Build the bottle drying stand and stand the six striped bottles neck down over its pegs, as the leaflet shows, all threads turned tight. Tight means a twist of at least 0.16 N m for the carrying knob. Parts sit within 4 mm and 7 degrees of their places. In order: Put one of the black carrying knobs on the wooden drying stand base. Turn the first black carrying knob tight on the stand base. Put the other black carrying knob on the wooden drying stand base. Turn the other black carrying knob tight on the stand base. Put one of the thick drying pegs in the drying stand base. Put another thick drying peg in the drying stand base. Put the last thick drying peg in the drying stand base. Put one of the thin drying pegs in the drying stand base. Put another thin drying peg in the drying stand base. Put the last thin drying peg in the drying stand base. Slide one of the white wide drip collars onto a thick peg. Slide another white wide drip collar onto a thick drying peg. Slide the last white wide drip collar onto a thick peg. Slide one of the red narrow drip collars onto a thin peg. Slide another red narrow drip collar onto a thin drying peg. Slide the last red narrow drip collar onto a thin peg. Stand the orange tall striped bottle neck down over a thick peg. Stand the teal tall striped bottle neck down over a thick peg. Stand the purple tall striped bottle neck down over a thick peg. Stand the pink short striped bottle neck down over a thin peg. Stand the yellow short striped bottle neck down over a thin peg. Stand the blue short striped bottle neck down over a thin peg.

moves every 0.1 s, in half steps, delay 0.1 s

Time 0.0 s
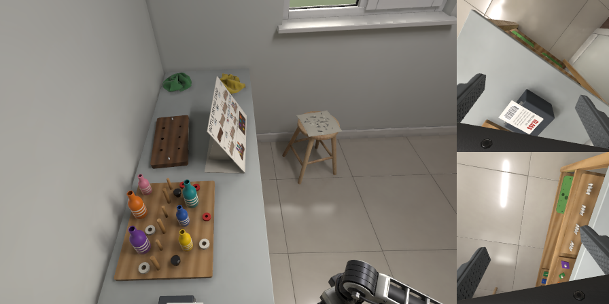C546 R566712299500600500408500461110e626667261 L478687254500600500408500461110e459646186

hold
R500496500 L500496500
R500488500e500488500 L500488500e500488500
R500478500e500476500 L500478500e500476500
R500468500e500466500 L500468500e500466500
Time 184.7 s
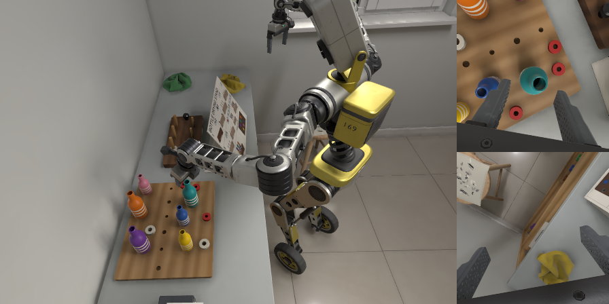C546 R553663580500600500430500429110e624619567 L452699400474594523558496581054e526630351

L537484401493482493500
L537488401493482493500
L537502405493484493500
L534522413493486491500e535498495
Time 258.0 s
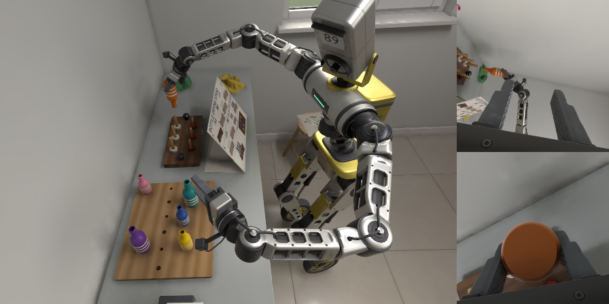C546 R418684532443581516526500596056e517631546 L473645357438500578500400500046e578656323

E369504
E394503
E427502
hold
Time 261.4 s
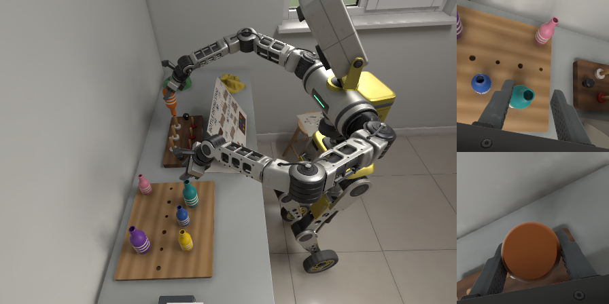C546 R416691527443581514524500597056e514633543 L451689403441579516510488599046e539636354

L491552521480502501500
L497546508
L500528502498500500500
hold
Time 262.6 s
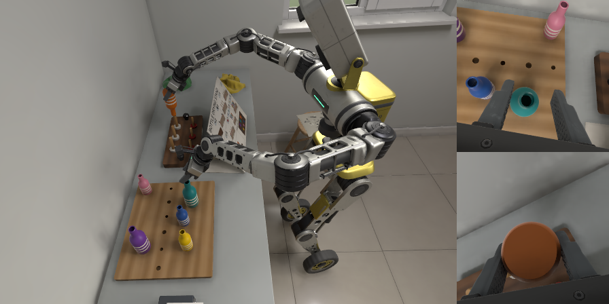C546 R416693527443581514524500597056e514634543 L449700407441581507511500599046e536639359

R500510500
R500508498
R500506500
hold
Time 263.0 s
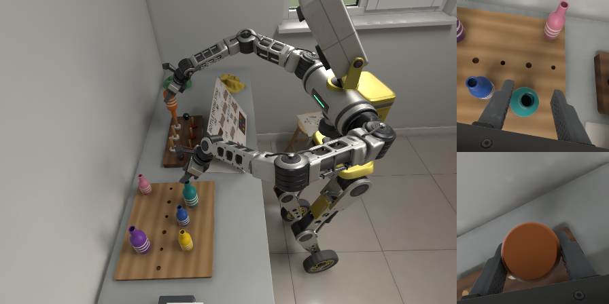C546 R416695527443581514524500597056e514635542 L449700407441581507511500599046e536639359

hold
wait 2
R502498500
R502496500
hold
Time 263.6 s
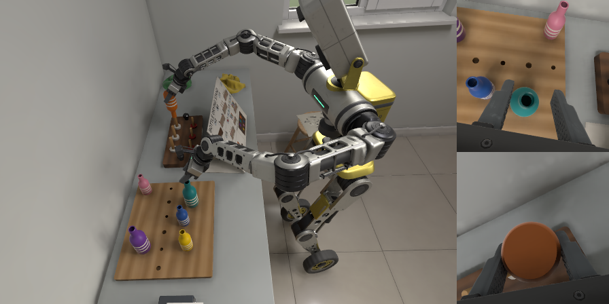C546 R416695527443581514524500597056e514635543 L449700407441581507511500599046e536639359

hold
hold
R500520500 L502520500
R500540500 L502542498
R500554500 L500558498
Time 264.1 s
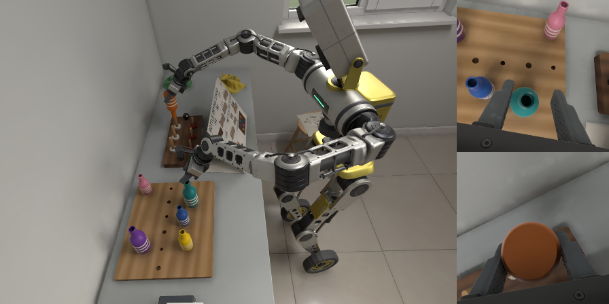C546 R416697527443581514524500597056e514635543 L449701407441581507511500599046e536640359

R500556498 L500558500
R500552500 L502548500
R500542500 L500532500
R502524500 L500516500
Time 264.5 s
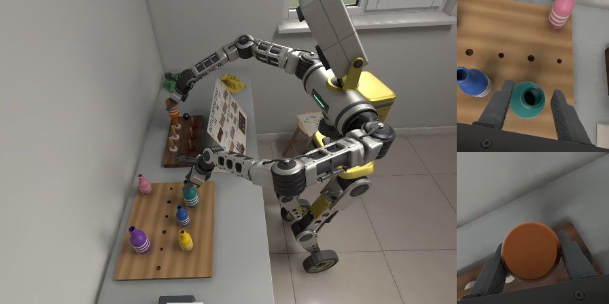C546 R416710527443581514524500597056e512642541 L449714407441581507511500599046e535647361

L500506500
hold
R500498500498500500517 L500500500500500500460
L500500500500500500460
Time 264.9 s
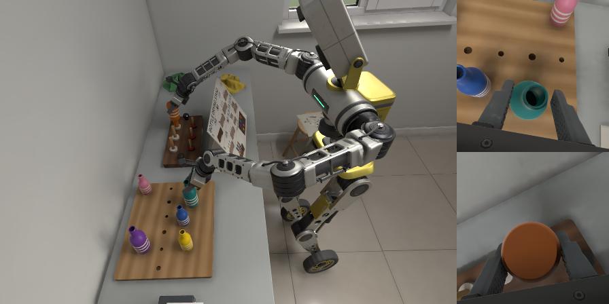C546 R416712527443581514524500597056e512642541 L449715407441581507511500599046e535648361

L500498500500500500460
L500498500500500500490
L500498500500500500490
L500500500500500500490
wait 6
R500502500
hold
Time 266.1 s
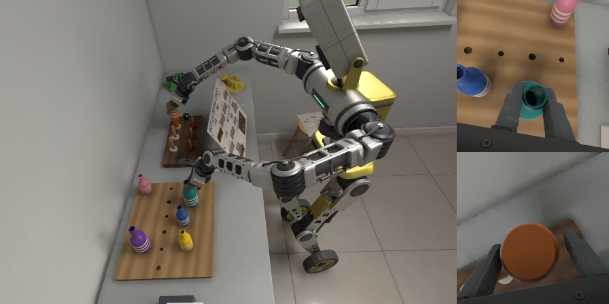C546 R416712527443581514524501597073e512642541 L449715407442581507511500599024e535648361

hold
hold
L506476504502502500500e502478494
L514454507504504498500
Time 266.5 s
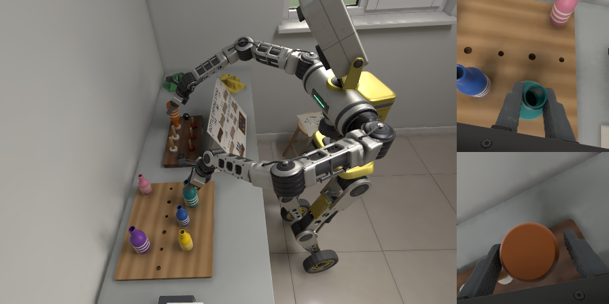C546 R416712527443581514524501597073e512642541 L450714407442581507512500599024e535646360

R500500500 L543452521511510489500
L574470535517518483500
L589486542521524481500
R500496500 L591494544523524481500
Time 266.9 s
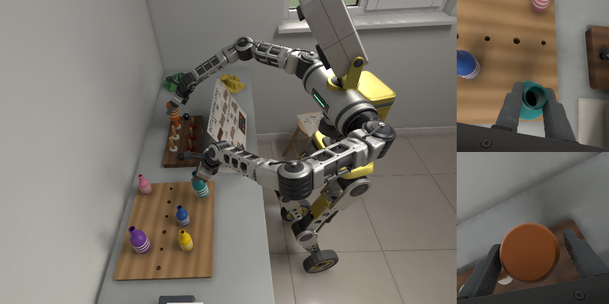C546 R416712527443581514524501597073e512642540 L463707414452585523523487596024e539642352

R500476500 L593498544523524481500
R500450498 L593496542523524481500
R504430494498500498500 L593494540525524480500
R511422483496502496500e510460507 L593490540525522480500e526516472
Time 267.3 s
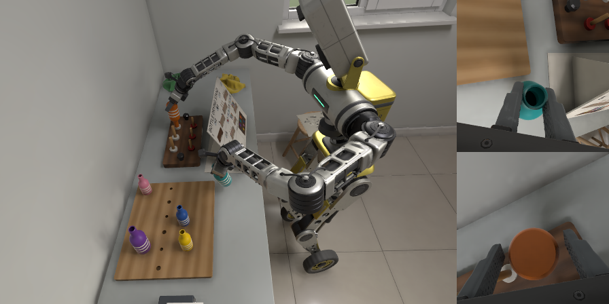C546 R416703527443581513524501597073e513638542 L483706423471585544536467587024e545645345

R525430458485504491500 L593486538527522480500e526514470
R540446429475504484500 L590480534529520480500e528524472
R547460417471506480500 L586474531529518482500e530528472
R548466411471506480500 L584468527531518484500
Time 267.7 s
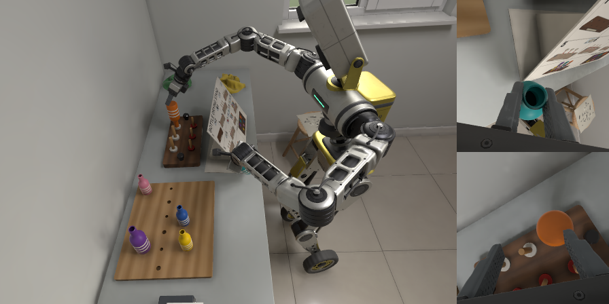C546 R424690514452588502528514595073e515631543 L502702430490576564542445572024e551649338

R550474411471506478500 L581460521533516484500
R548470409469506480500 L573448515533512486500
R548472409469508480500 L563442508535508490500
R548470411469508478500 L550438501538502492500
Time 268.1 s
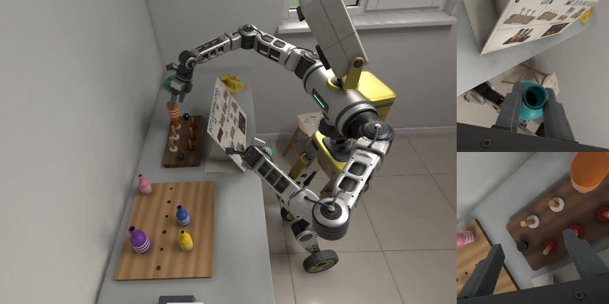C546 R435684494465592483536530588073e515629542 L519691434503558581541425552024e560655332

R550470411469506478500 L532438492538496492500
R550470411469506480500 L515436483536492494500
R548470411469506480500e495492490 L498436472534486496500
R548468411469506480500 L484440465534482498500
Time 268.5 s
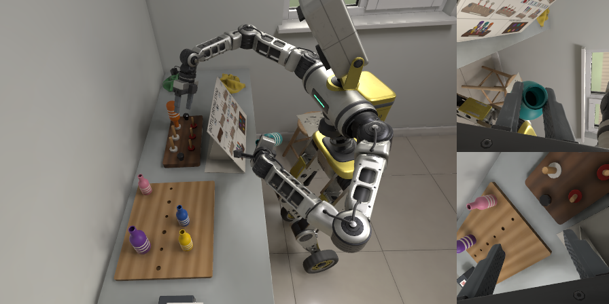C546 R444678477477591465545542579073e514629541 L523679431501537593536413535024e569659327

R548466409469506480500 L471444454532478500500
R548466411469506480500 L464448444528474502500
R548466411469506480500 L460452434524472502500
R548466411469506480500 L459456428522470505500
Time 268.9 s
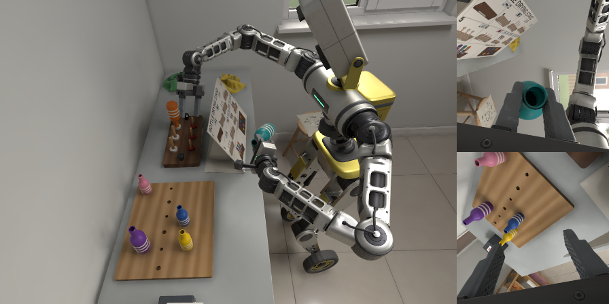C546 R455670457488583446555551566073e513628538 L516667420484516597532408520024e581661323

R546466411467506480500 L457458423522468505500
R546464411467506480500 L457462419520468505500
R549464413469506480500e491500483 L454464415518468505500
R549464413469506480500 L454464411518468505500
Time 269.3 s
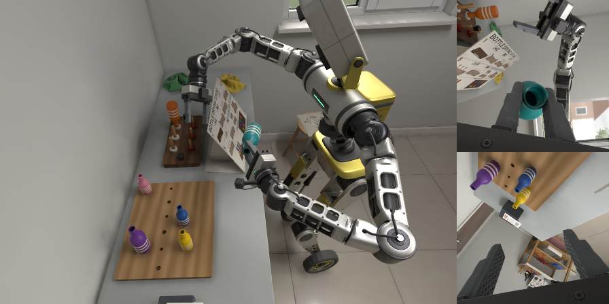C546 R465663438496569428566556550073e511630536 L507659403461500592531406514024e592661321

R547462413469506480500 L454466409518466505500
R545462413469506478500 L456468407516466505500e528488496
R545462415469506480500 L456470405514466505500
R543464419471506482500 L456470409514466505500
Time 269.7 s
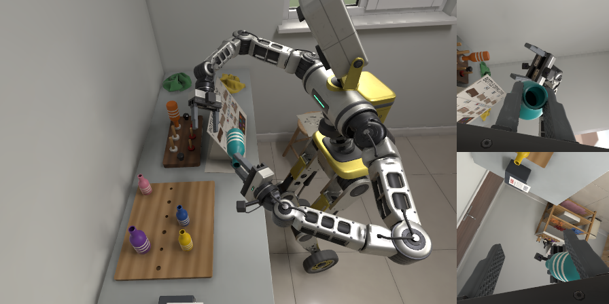C546 R477653416502548412578553531073e507631529 L496651380437487576532406510024e601659320

R536472434475504486500 L465476426512472505500
R525480454481504489500 L477484447508480503500
R515488477 L486490473506490502500
R506494494498500498500
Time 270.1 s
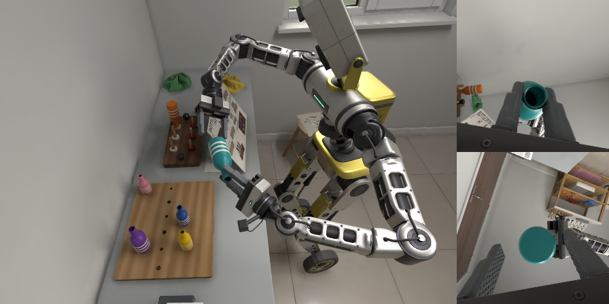C546 R483649405503536407584550522073e505632525 L490647368426480564533406509024e602660320

L500498500
hold
hold
hold
R499502484
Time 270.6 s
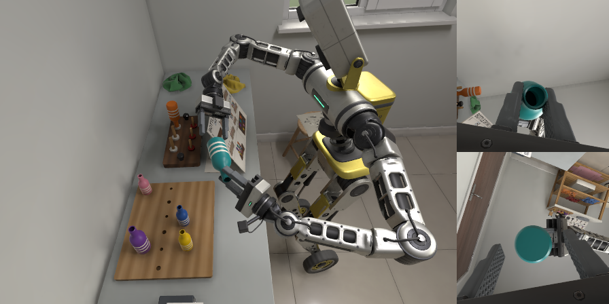C546 R483649405504536407584550522073e505632525 L490647368426480564533406509024e602660320

R500502466
R505500454
R509498451
R511500453
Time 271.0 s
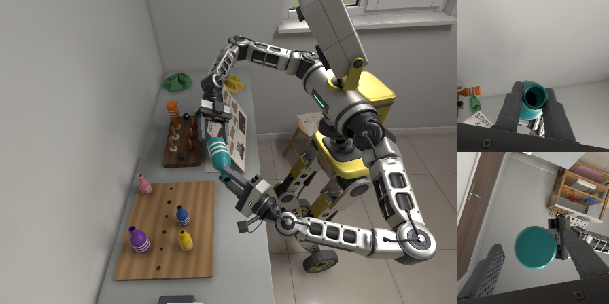C546 R483649398504536407584550522073e504631519 L490647368426480564533406509024e602660320

R511502455
R510500463498500500500 L500500500
R506498476
hold
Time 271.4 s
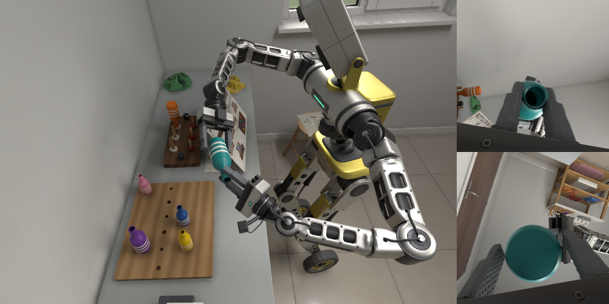C546 R486649389504535406584550522073e502629511 L491647367426480564533406509024e602660320

R502500498
hold
R500500500500500500460
R500500500500500500460
R500500500500500500460
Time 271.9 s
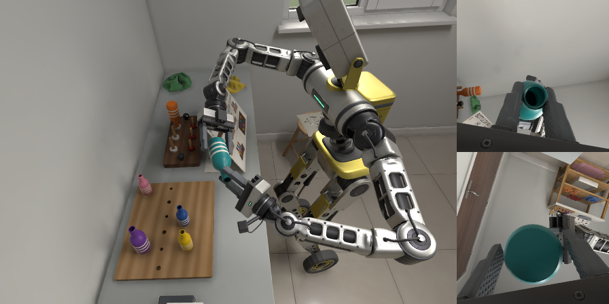C546 R486649388504535406584550522056e502629509 L490647367426480564533406509024e602660320

R500500500500502500490
R500498500500502500490
R500498500500500500490
hold
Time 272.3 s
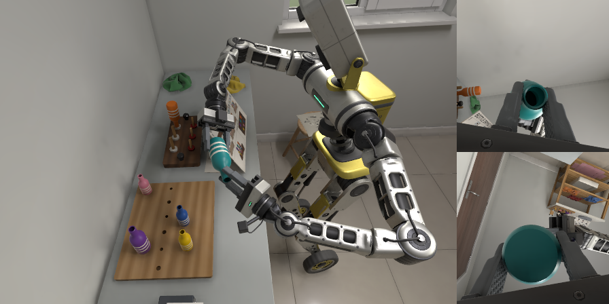C546 R486649388504535406584550522056e502628510 L491647367426480564533406508024e602660320

hold
hold
hold
L500500500500500500522
hold
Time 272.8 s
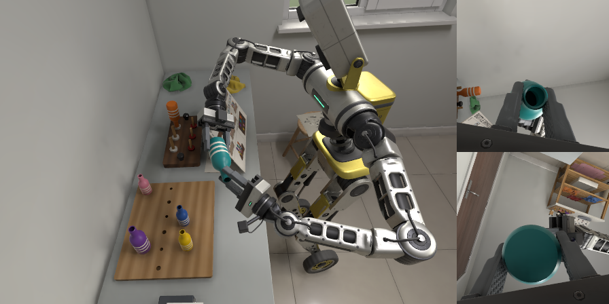C546 R486649388504535406584550522056e502629509 L490647368426480564533406508038e602660320

hold
hold
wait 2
R493500522 L507500480
R485502545502500502500 L511500457498500500500
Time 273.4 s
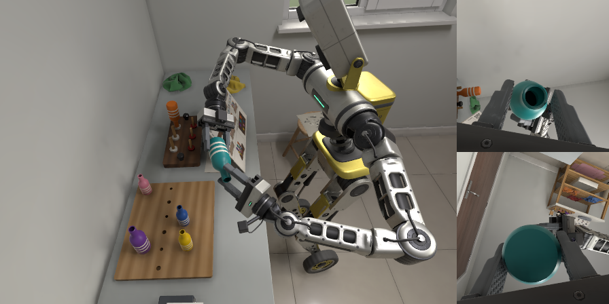C546 R486649389504535407584550522056e502628509 L491647367426480564533406508046e602660320

R472508568510500503500 L515506449488500499500
R463516579518498507500 L515514455478500497500
R455524585527498508500 L510520473470500494500
R451530587531498510500 L506524494465500492500
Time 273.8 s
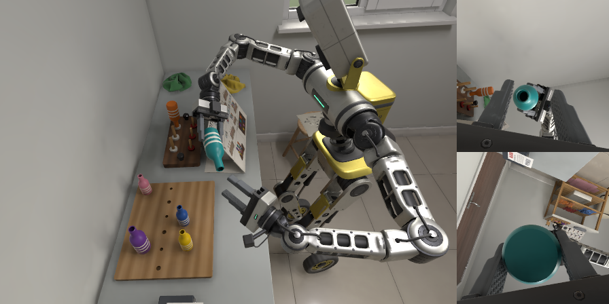C546 R478652406503547412581550530056e505628521 L494650357426491566531407522046e607654319

R449530587533498512500 L504524502465500492500
R449532585535498512500 L504524504465500492500
R447530584535498512500 L504524506464500494500
R447530586533496512500 L502522506464500494500
